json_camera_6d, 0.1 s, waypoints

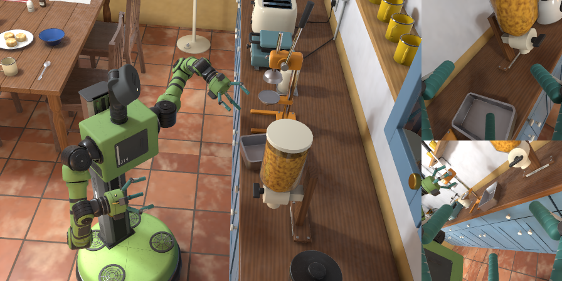R -225 184 1633, 88 -23 42, 44 74 -50, 102. L 117 -143 1845, 67 70 -26, -69 44 -58, 102. Camera 1501, 6 -73 -69
{"right": {"position": [-0.225, 0.184, 1.633], "rotation": [0.196, -0.626, -0.754, 0.442, 0.743, -0.502], "gripper": 0.102}, "left": {"position": [0.117, -0.143, 1.845], "rotation": [0.295, -0.561, -0.773, -0.686, 0.439, -0.580], "gripper": 0.102}}

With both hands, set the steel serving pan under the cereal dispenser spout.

{"right": {"position": [-0.227, 0.208, 1.656], "rotation": [0.197, -0.627, -0.754, 0.442, 0.743, -0.502], "gripper": 0.102}, "left": {"position": [0.115, -0.119, 1.868], "rotation": [0.295, -0.560, -0.774, -0.686, 0.440, -0.580], "gripper": 0.102}}
